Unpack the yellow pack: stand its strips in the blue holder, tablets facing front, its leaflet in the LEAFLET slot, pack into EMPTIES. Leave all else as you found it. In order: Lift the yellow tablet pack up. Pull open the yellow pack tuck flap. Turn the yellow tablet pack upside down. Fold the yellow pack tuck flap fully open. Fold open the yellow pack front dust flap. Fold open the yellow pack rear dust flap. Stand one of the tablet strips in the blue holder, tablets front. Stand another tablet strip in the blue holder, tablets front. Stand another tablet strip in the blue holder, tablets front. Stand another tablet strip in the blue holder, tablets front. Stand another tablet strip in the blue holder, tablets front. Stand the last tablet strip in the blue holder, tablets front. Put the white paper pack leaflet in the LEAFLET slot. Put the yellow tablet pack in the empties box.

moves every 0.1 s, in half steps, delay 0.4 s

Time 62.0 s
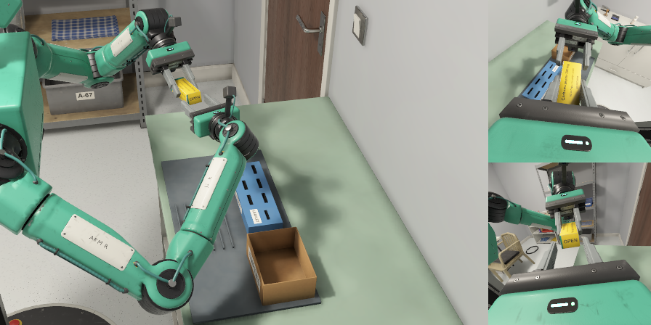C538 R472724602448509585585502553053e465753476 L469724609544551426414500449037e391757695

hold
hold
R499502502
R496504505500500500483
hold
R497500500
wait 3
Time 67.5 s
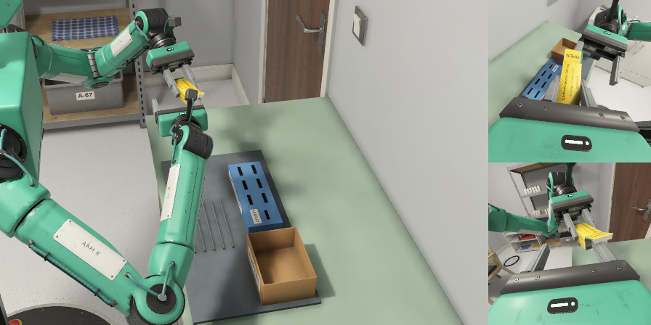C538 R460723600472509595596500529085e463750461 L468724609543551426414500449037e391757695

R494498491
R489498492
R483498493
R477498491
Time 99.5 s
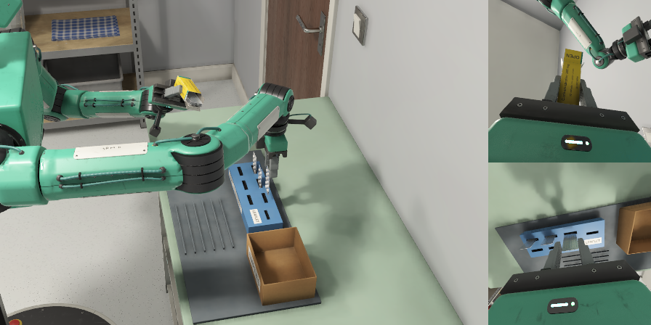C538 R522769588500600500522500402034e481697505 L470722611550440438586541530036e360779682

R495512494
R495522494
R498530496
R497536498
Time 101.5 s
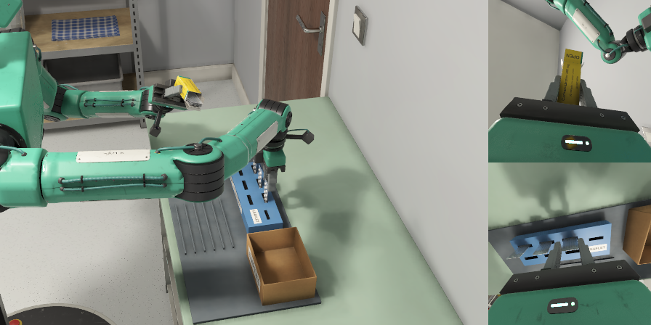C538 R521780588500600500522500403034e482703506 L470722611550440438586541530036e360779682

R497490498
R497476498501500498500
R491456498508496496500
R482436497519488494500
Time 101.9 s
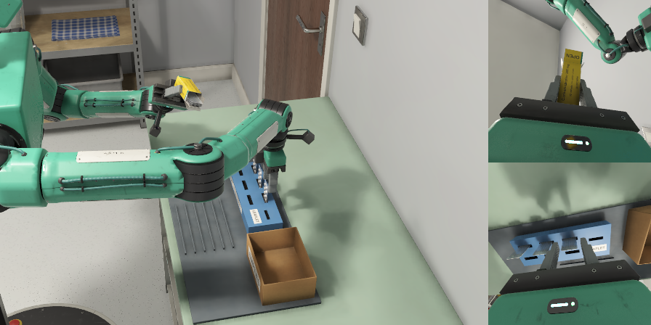C538 R522780588500600500522500403044e482703506 L470722611550440438586541530036e360779682

R469424495533478492500e502470417
R453422493546468489500
R439418492553462485500
R426408493556460484500
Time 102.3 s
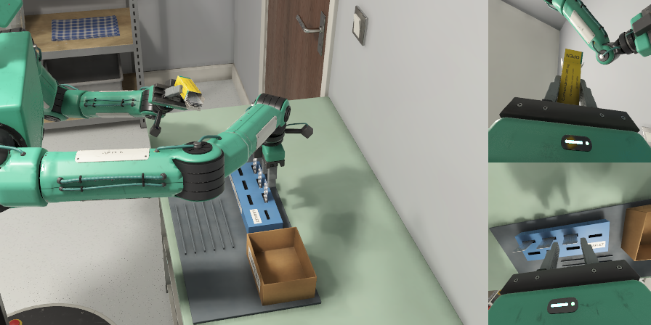C538 R520774588502600504525503403044e482701504 L470722611550440438586541530036e360779682

R419400495558460486500
R416396495558460486500
R418398494558460486500
R419402495557460483500
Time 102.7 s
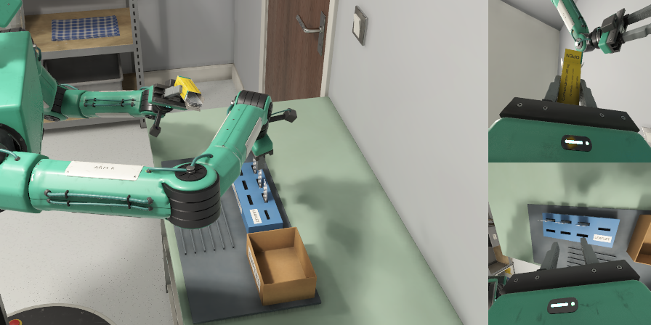C538 R510757587506592538548531418044e481696481 L470722611550440438586541530036e360779682

R428412497559460484500
R440426498558460486500
R456448500558460486500
R470468507558460486500
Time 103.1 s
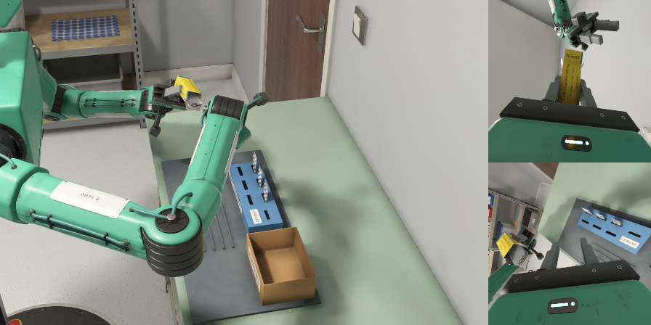C538 R493735586498568573572551454044e474702458 L470722611550440438586541530036e360779682

R478486523555462486500
R479498542546468489500
R475504554533478492500
R475506554518490496500
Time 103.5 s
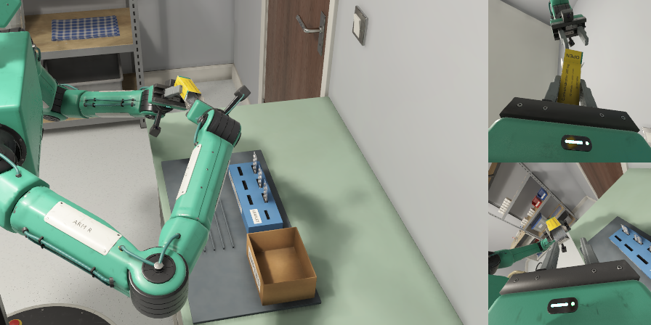C538 R481721586479535592586552500044e468719448 L470722611550440438586541530036e360779682

R480504540
R486502522
R492498507500500500500
R497498500
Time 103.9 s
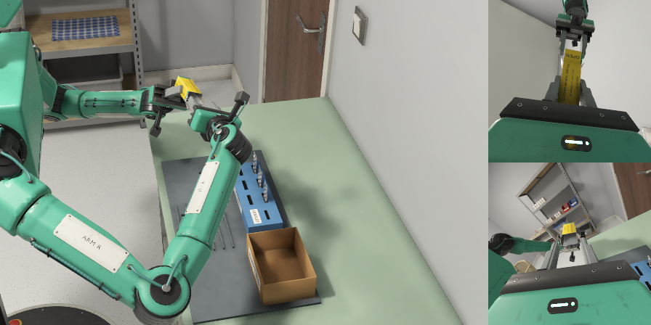C538 R476721596462509592586541532044e466741460 L470722611550440438586541530036e360779682

hold
hold
hold
hold
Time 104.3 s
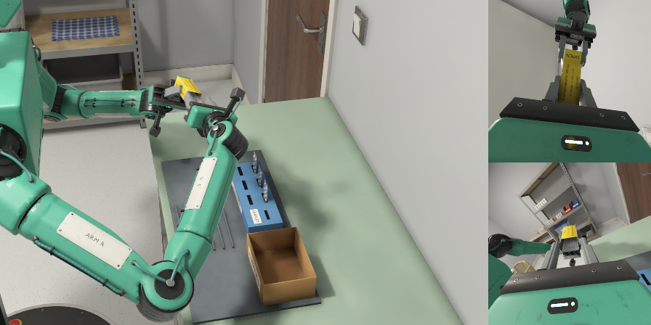C538 R474721600461508592586540532044e467744465 L470722611550440438586541530036e360779682

hold
hold
R497500500
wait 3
R497498498500500500488
hold
hold
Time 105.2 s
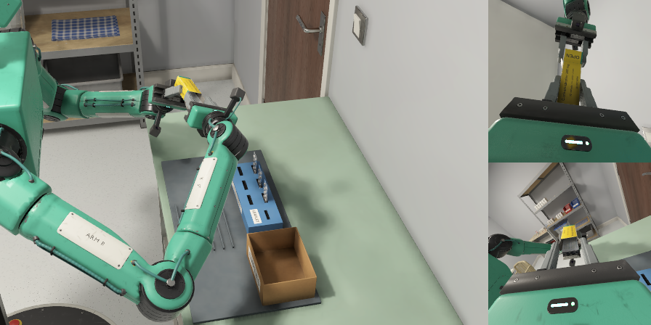C538 R474721600461508592586540532044e467744465 L470722611550440438586541530036e360779682

hold
R502496491
R507492483
R515490466e497492478
R523490442
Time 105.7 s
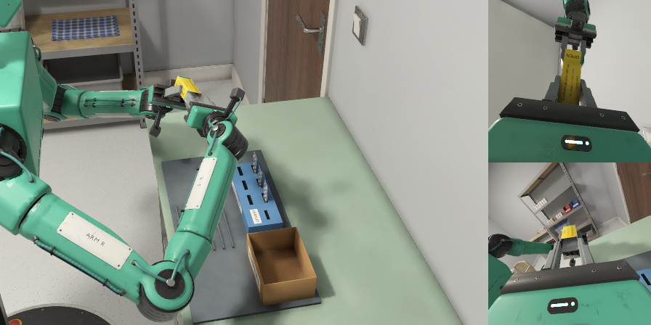C538 R474721600461508592586540532034e467744465 L470722611550440438586541530036e360779682

R528488429
R530484425497502500500
R526480442488508503500
R519474464475516507500
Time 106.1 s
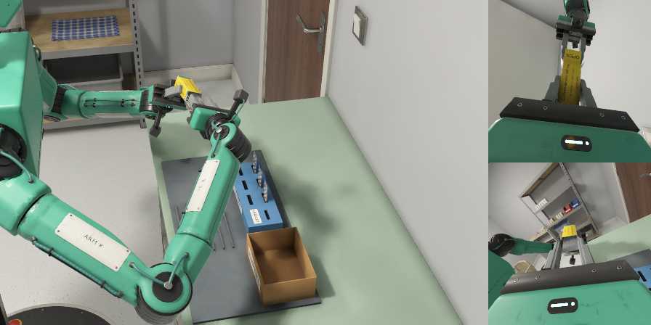C538 R477720595461509592586540532034e467743463 L470722611550440438586541530036e360779682

R510478493462526512500
R510486517451534513500
R514506535445538514500
R524528548444538516500
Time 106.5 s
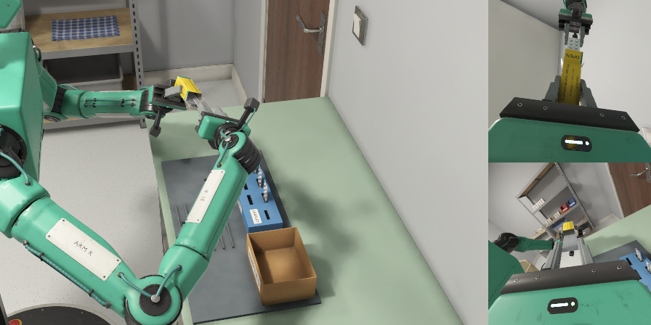C538 R483718583464512593586543528034e464739452 L470722610550440438586541530036e360779682

R531556555443540517500
R536580559443540517500
R539600561444540516500
R541612565444542516500
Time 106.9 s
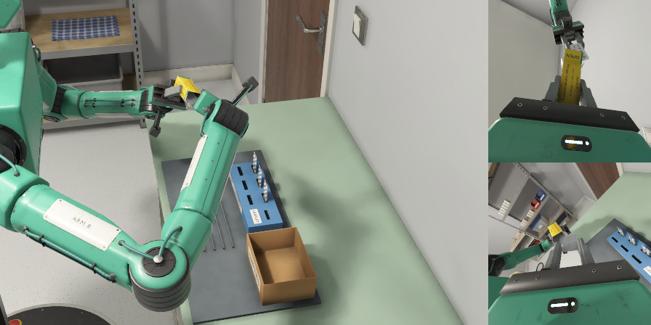C538 R486717586485545588583554486034e469714449 L470722610550440438586541530036e360779682

R539618566441542516500
R534620562441540516500
R528612556444540516500
R523596549444540516500
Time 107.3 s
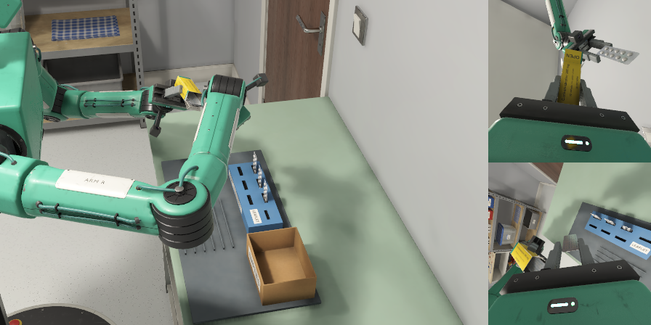C538 R495735599501577564566548442034e478696468 L470722611550440438586541530036e360779682

R513574539452534514500
R503552527463526513500
R497532510477516508500
R496512502
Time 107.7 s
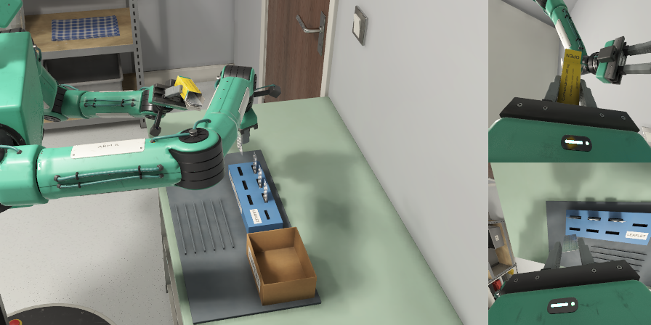C538 R504759611505597525539521410034e481692502 L470722611550440438586541530036e360779682

R496502499497502500500
hold
hold
hold
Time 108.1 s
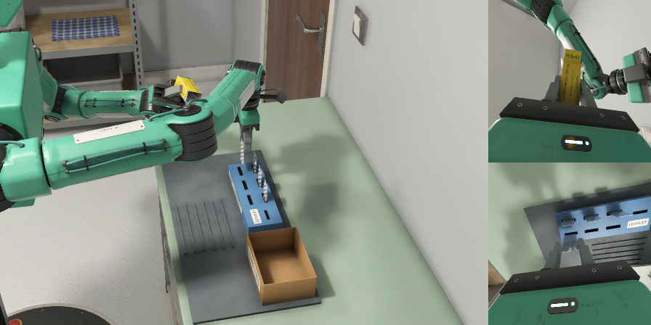C538 R505769616500600500523500403034e477696528 L470722611550440438586541530036e360779682

hold
R496504495
R494512491
R495524494
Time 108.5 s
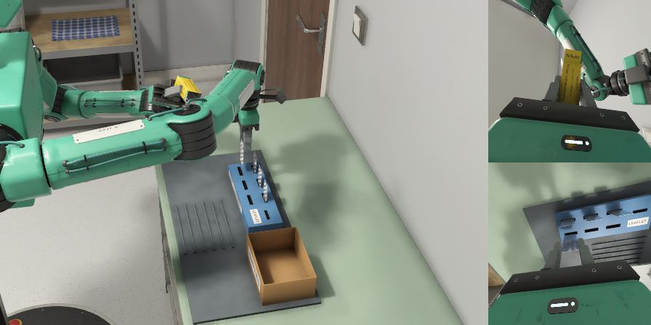C538 R505769617500600499522499402034e476696529 L470722611550440438586541530036e360779682

R498532496
R500536497
R500534497
R497526498
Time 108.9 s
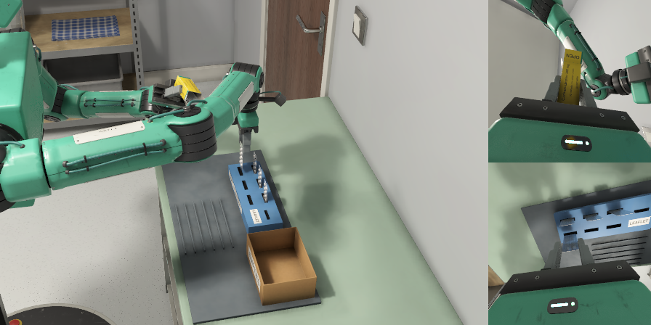C538 R505771616500600500522500402034e476697529 L470722611550440438586541530036e360779682

R497514498
R497506498
hold
hold
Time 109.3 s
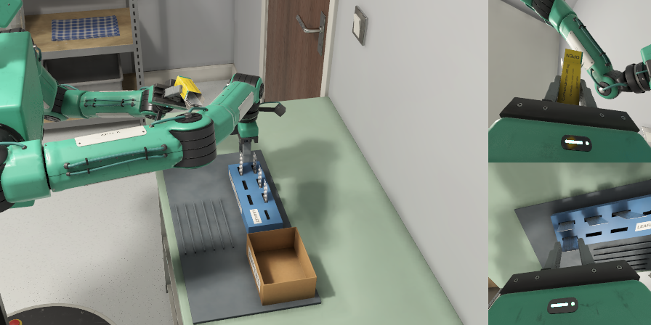C538 R505779616500600499522499402034e476701529 L470722611550440438586541530036e360779682

hold
hold
hold
R500498497500500500510
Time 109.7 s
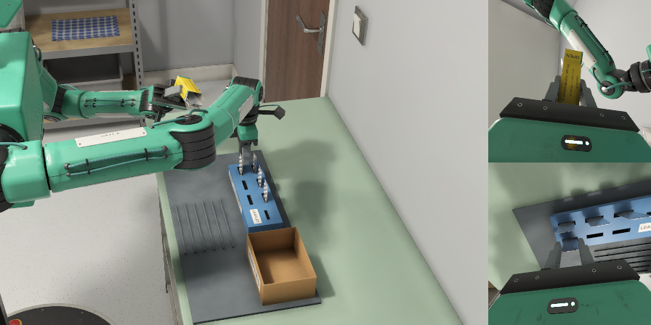C538 R505781616500600500522500402034e476703529 L470722611550440438586541530036e360779682

hold
hold
hold
R497494498
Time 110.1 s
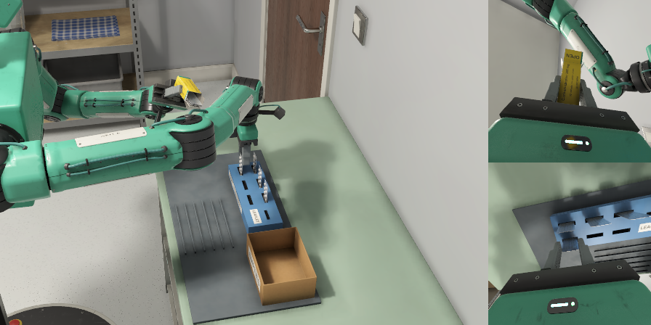C538 R505781616500600500522500402035e476703529 L470722611550440438586541530036e360779682

R497482498
R498468496504498498500
R494446488514492495500
R487428478525482493500
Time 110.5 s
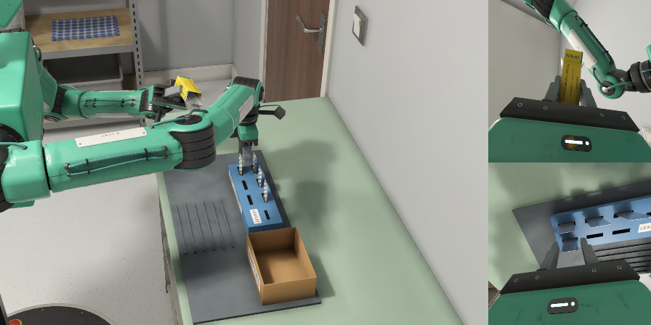C538 R505781616500600499522499402044e476703530 L470722611550440438586541530036e360779682

R479422465540472490500
R470420453552466486500e521476347
R461410439556462484500
R455400432556460484500
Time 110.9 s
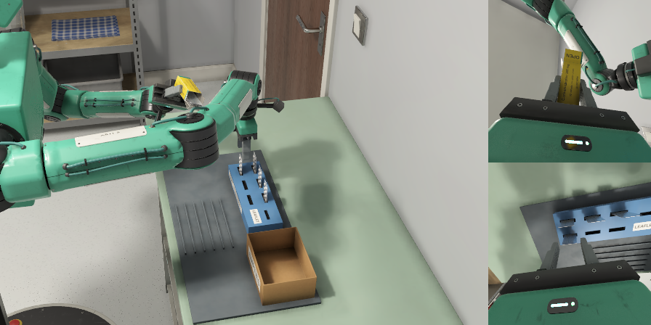C538 R504773615502600506526505404044e478699525 L470722611550440438586541530036e360779682

R452396430556458484500
R452398430558460486500
R455400430558460486500
R458404432558460486500
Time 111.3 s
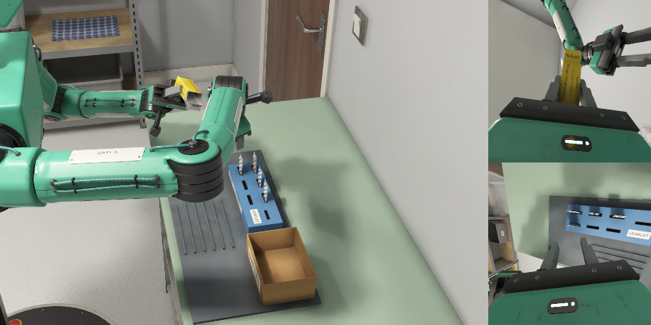C538 R497755604506590543551534421044e482692494 L470722611550440438586541530036e360779682

R464418444559458484500
R472436457557460483500
R478458479556460484500
R482476501556460484500
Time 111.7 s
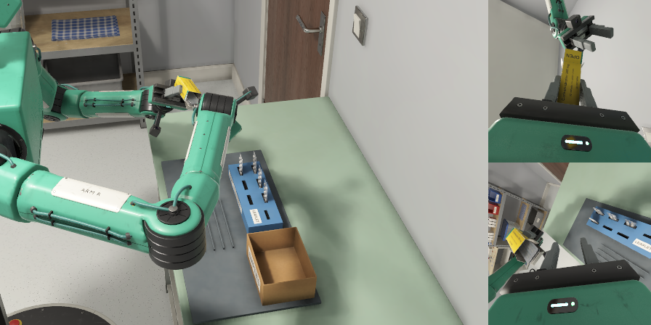C538 R487733590496565576575553459044e475700460 L470722611550440438586541530036e360779682

R477494535551466488500
R471504563542474491500
R467508575525482493500
R470506567511492498500e515526563
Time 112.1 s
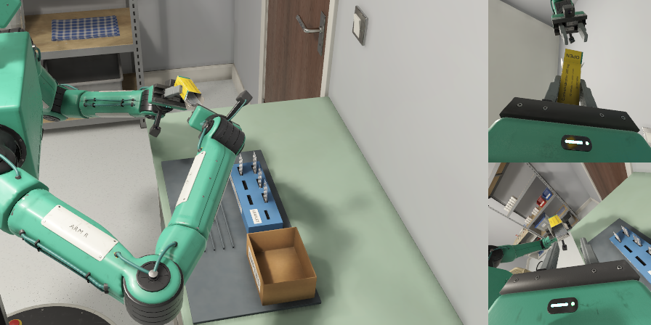C538 R481721583476531592586550506044e466720445 L470722610550440438586541530036e360779682

R480502545
R489500519
hold
R498500499
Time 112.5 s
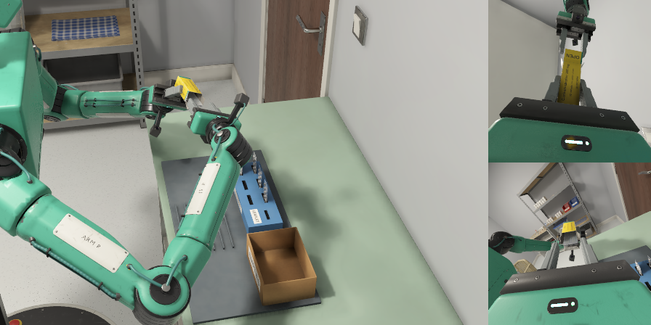C538 R476722596461509592586540532044e466741459 L470722611550440438586541530036e360779682

hold
hold
R498498496
R499498494501500498488
